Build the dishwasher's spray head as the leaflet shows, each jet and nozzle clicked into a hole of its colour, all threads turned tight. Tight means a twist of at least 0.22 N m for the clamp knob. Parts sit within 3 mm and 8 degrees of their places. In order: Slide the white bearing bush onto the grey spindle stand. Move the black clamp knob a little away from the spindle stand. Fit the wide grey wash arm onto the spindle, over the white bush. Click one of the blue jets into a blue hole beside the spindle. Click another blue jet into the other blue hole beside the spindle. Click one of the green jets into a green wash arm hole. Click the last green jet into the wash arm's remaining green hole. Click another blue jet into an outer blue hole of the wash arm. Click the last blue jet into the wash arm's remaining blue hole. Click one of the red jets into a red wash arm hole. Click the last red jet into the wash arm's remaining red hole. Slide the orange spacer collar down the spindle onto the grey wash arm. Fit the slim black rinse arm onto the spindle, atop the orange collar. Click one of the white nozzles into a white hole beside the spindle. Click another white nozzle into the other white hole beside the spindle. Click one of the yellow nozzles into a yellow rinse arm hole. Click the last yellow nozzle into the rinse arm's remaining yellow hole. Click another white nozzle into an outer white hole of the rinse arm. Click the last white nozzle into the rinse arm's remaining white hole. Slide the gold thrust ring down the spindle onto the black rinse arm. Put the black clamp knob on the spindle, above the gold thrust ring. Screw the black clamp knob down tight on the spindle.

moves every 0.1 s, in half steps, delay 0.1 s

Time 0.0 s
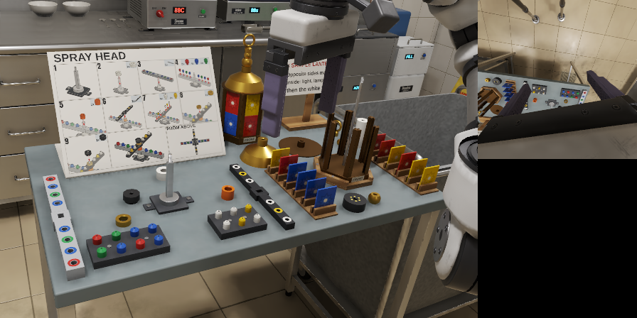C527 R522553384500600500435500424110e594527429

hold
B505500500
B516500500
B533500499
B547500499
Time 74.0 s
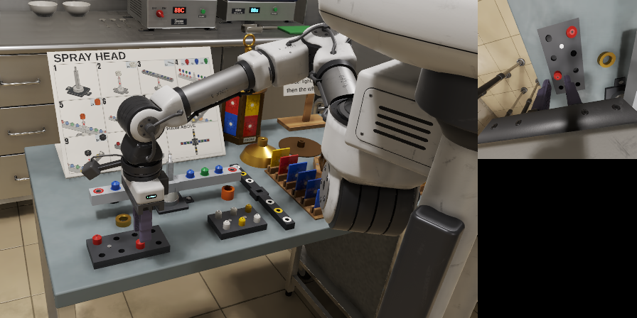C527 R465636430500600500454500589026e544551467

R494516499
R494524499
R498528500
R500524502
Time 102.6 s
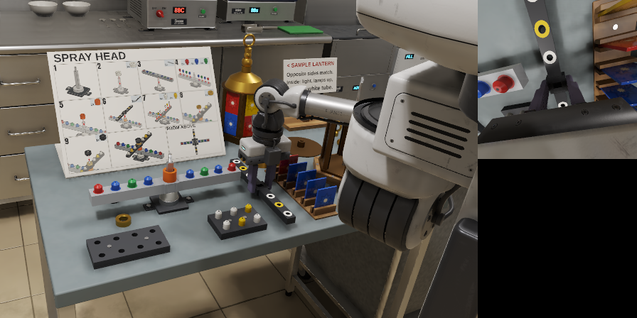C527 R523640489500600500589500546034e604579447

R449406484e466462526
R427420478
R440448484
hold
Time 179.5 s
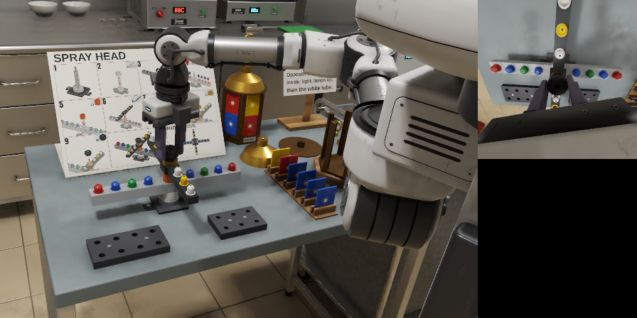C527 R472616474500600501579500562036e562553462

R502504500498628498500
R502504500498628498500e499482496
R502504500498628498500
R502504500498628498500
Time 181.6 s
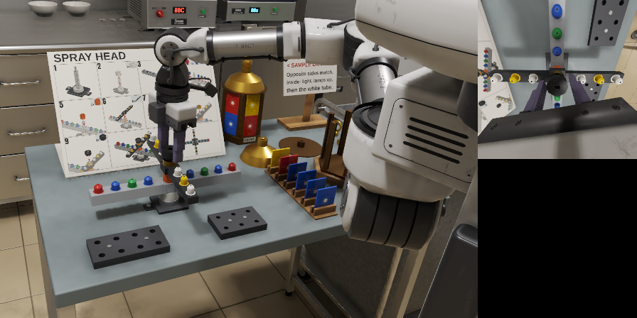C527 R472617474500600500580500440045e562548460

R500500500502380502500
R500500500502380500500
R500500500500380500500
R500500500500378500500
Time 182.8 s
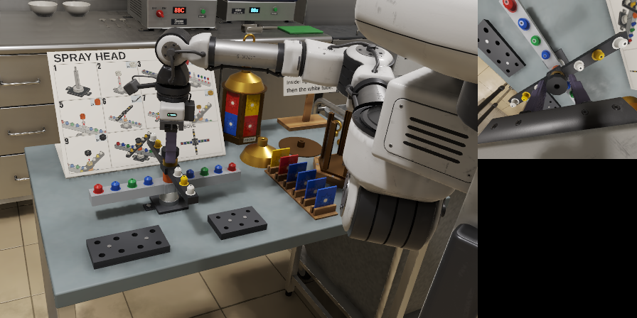C527 R472617474500600500467500594045e563560463

R500500500502380500500
R500500500500380500500
R500500500500380502500
R500500500500378502500
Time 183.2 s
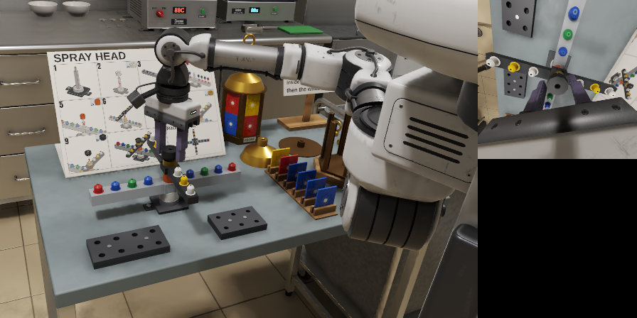C527 R472617474500600500412500547045e563561463

R500500500500378500500
R500500500500380500500
R500500500500380500500
R502500502500380502500
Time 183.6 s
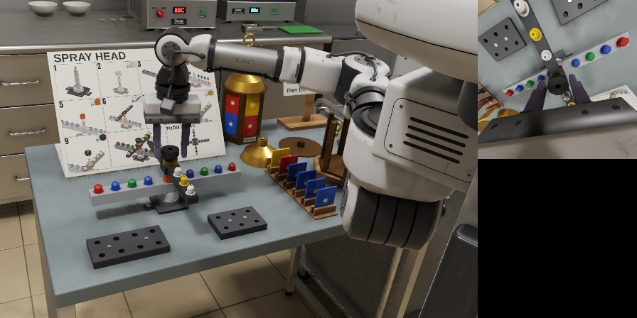C527 R472617474500600500407500464045e562564463

R500500500502390502500
R500500500502410502500
R500500500500440500460
R500500500500472500460
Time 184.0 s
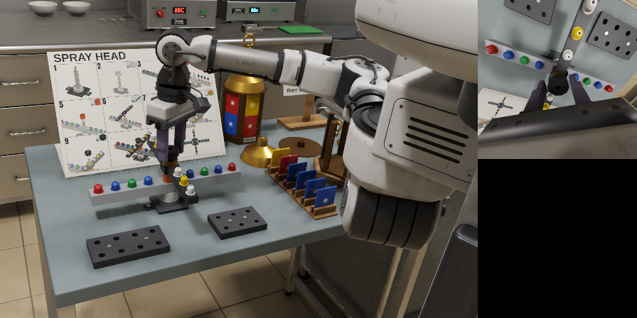C527 R472617474500600500457500410045e563565463

R500500500500494500460
hold
R500500500
hold
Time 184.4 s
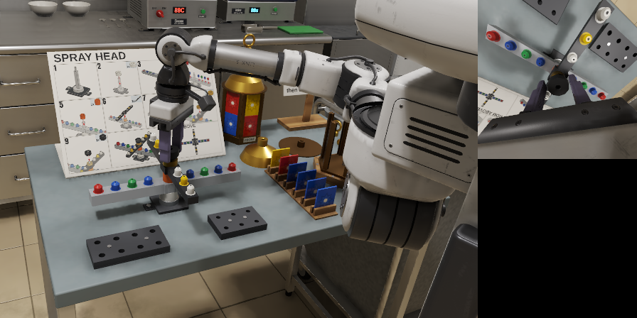C527 R472617474500600500468500405045e563566463

hold
R500500502500500500490
R500500502500518500490
R500500502500550498490
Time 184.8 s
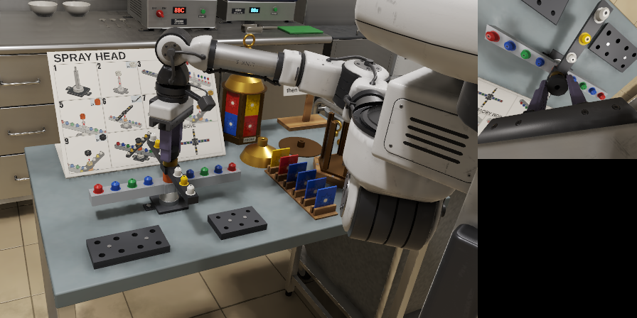C527 R472617474500600500468500405036e563566463

R500500502500582498500
R500500502500606498500
R501500504500620498500e502498500
R501500504500624498500
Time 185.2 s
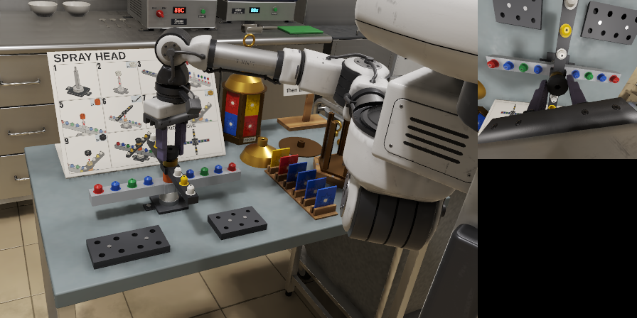C527 R472617474500600500427500432036e562564463

R501500504500624498500
R503500504500624498500
R503500504500624498500
R503500504499624496500
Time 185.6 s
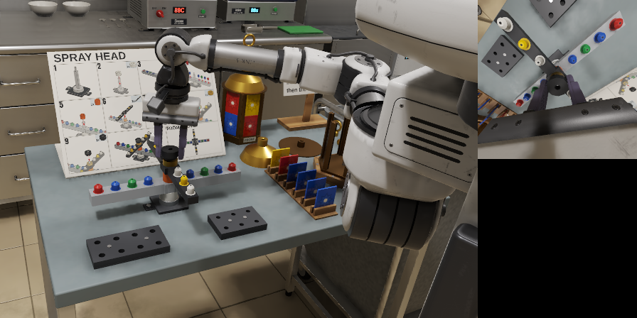C527 R472617474499600500401499511036e563563463

R503500504499624496500
R503502504499624496500
R504502501500624498500
R504502501498624498500
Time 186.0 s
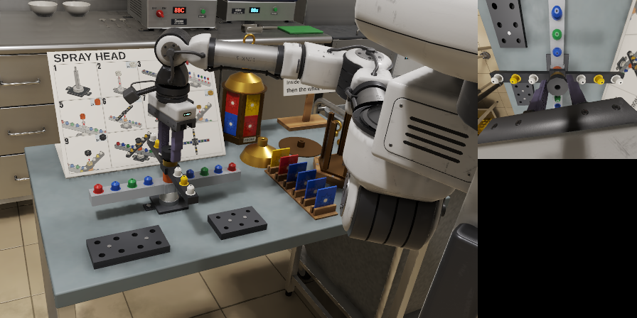C527 R471617474499600500453499588036e563559463

R504502501497624496500e500490498
R504502501497624496500
R504502501498624498500
R504502499498624498500
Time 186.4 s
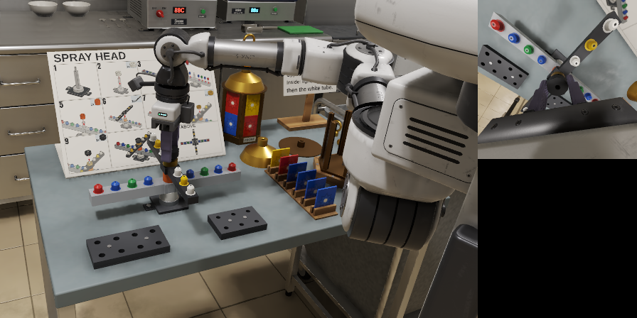C527 R471617474500600501526499596036e562557462

R504502499498624498500
R504502499498624498500
R504502499498624498500
R502502498498624498500e499484496
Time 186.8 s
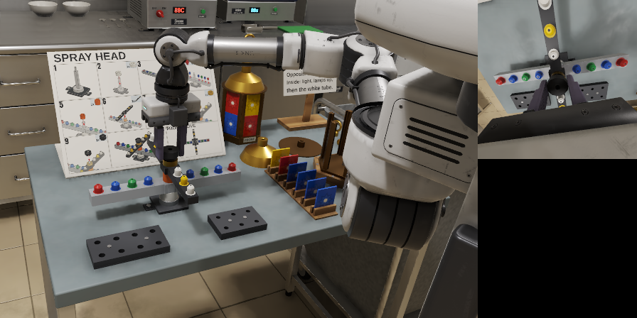C527 R472617474500600501595500532036e562551461

R502502498498624498500
R502502498498622500500
R502502498498622500500
R502502498498622498500
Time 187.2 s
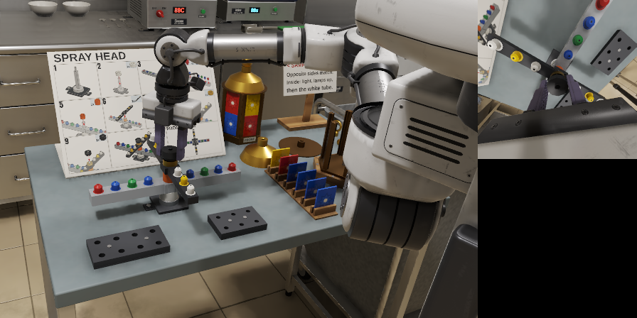C527 R472617474500600501586501449036e562547460

R500502498498610498500e495482495
R500502498498590498500
R500502500498560498500
R500502500498528498500
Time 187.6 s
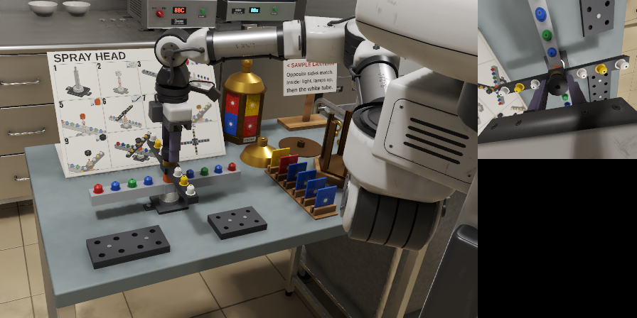C527 R472617474500600501531501405036e561543459

R500502500498508500500
hold
hold
R500502500498498500510
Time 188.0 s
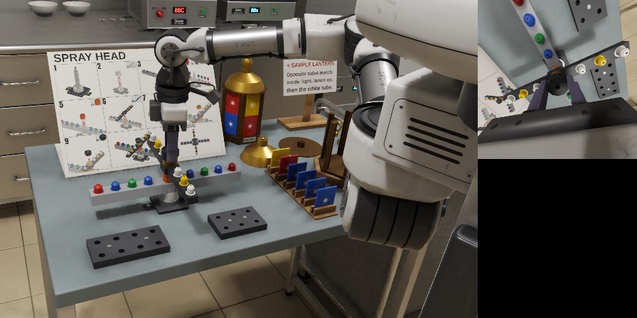C527 R472617474500600501525501403036e561543459

R500502500498498500509
hold
hold
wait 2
R500498500500482500500
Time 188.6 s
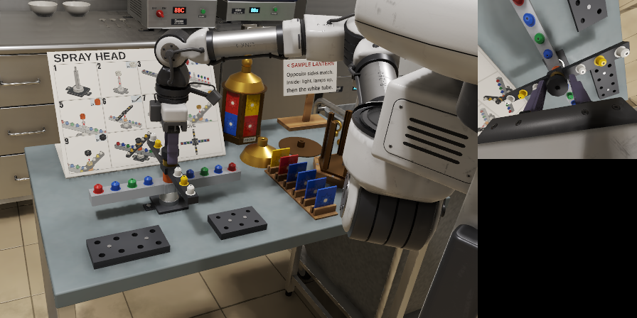C527 R472617474500600500525500403045e561543459

R500500500500452500500
R500500500500418500500
R500500500500396500500
R498500500500384502500
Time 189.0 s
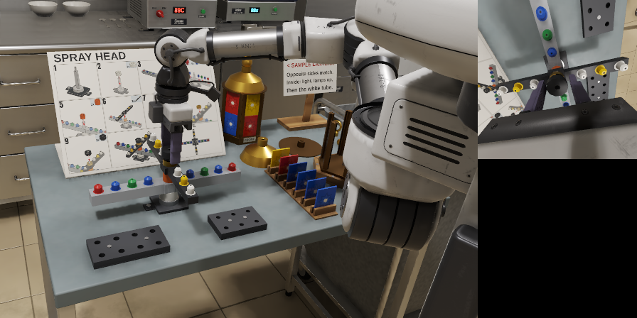C527 R472617474500600500561500421045e561546460

R500500500500380502500
R500500500502378502500
R500500500502378502500
R500500500500380500500
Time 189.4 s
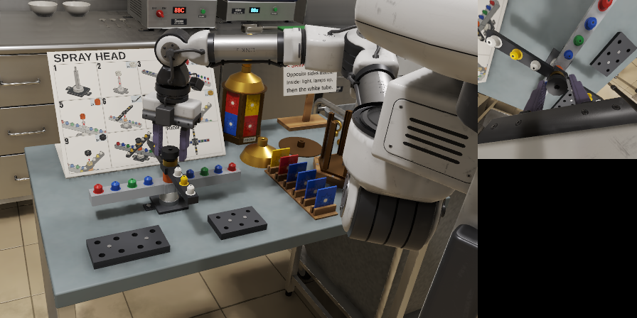C527 R472617474500600500598500483045e562550461

R500500500500380500500
R500500500500380502500
R500500500500380502500
R500500500500380502500
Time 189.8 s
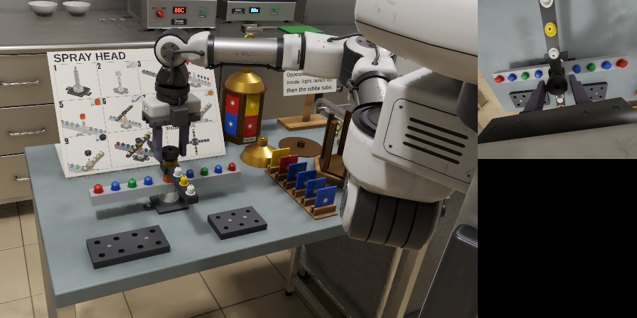C527 R472617474500600500571500570045e563555462

R500500500502378502500
R500502500502378502500
R500500500500380500500
R500500500500380500500
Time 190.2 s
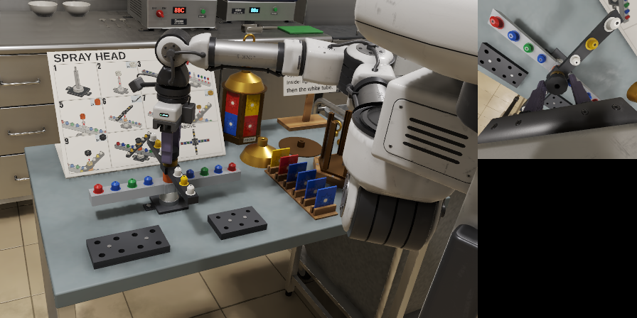C527 R472617474500600500504500600045e563558462

R500500500500380500500
R500500500500378502500
R500500500500378502500
R500500502500380502500
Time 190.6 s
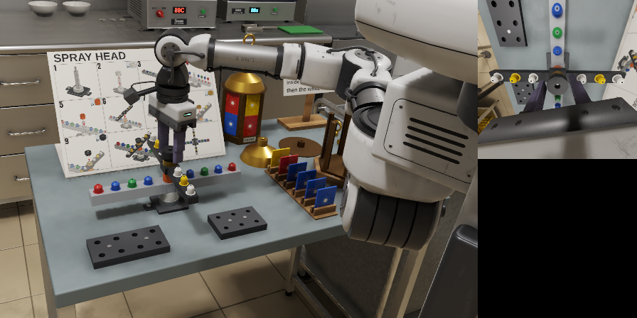C527 R472617474500600500420500560045e563562463

R500500502502380500500
R500500500502380500500
R500500498500380502500
R500500500500380502500
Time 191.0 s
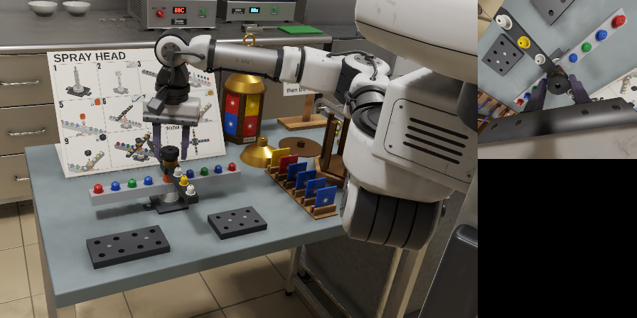C527 R472617474500600500400500490045e562563463

R500500502500378500500
R500500500500390500500
R500500500500412500500
R500500500500442500460
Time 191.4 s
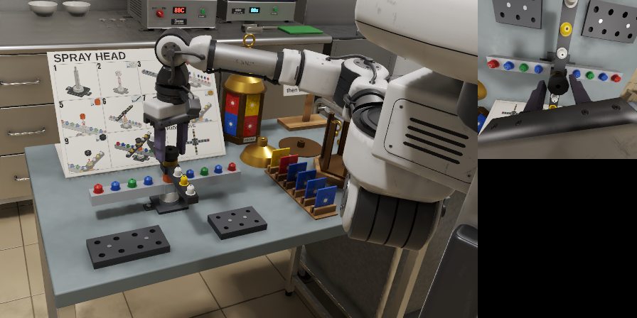C527 R472617474500600500440500420045e562565463

R500500500500472500460
R500500500500492500460
hold
hold
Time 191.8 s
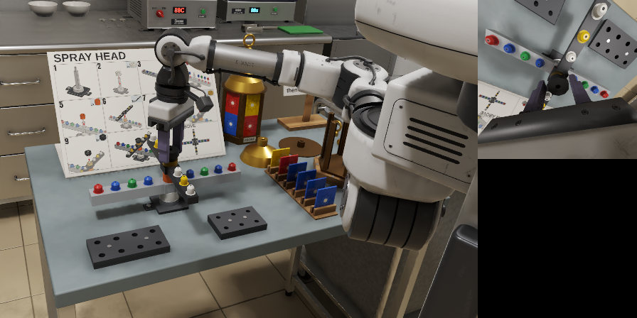C527 R472617474500600500463500407041e562566463

R500500502500500500462
hold
hold
R502500502502518500500
R502500502500550500500
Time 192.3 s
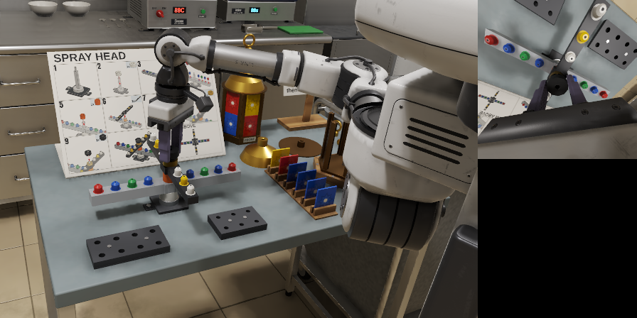C527 R472617474500600499463500407037e562566463

R502500502500584500500
R502500502500606498500
R502500502500618498500e502498500
R502500502500622498500
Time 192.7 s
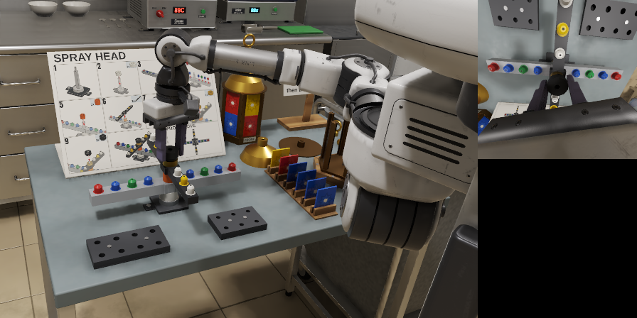C527 R472617474500600500417500444037e562564463

R502500502500622498500
R502500502500622498500
R502500502498624498500
R502500502498624498500
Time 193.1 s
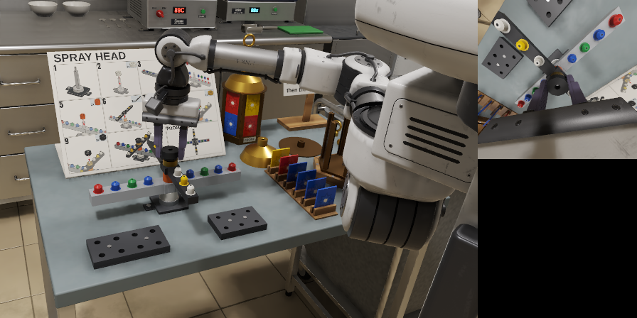C527 R472617474499600500403499526037e563563463

R502500502498622498500
R502500502497622496500
R502500502497622496500
R504502501497624496500
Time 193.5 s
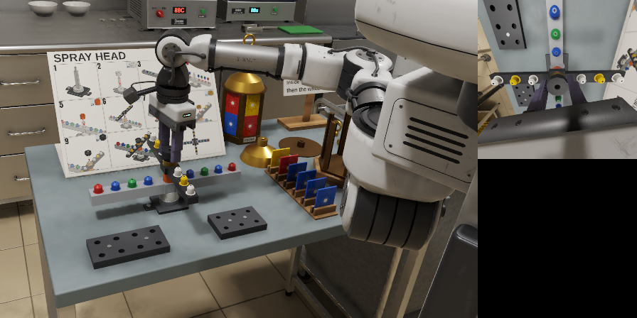C527 R472617474499600500446499584037e563560463

R504502501498624498500e498488498
R504502501498622498500
R502502500498622498500
R502502500496622499500
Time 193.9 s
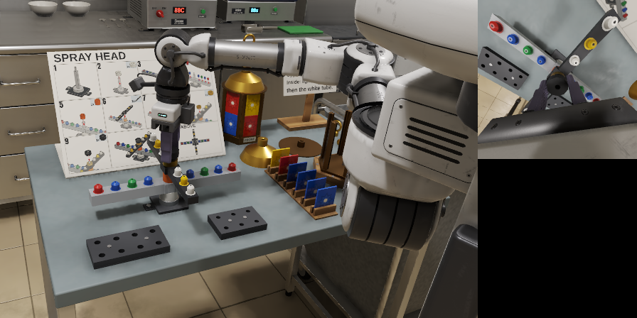C527 R472617474499600501538499592037e563556462

R502502500496622499500
R502502500496622499500e500490498
R502502500498624498500
R502502500498624498500
